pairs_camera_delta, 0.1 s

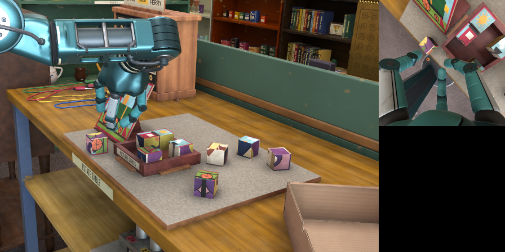R -151 -11 936, -23 76 61, 69 56 -45, 38, tips 0 -54 153, 12 7 152, -12 7 152. Base. Camera 406, 4 -94 -33

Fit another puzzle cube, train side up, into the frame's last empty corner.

position x=-35 y=-2 z=+19 rotation rx=+11.5 ry=-5.7 rz=+1.1 grip=+1 index index_x=+0 index_y=+0 index_z=+0 middle middle_x=+0 middle_y=+0 middle_z=+0 | base forward=+0 left=+0 turn_left=+0.0
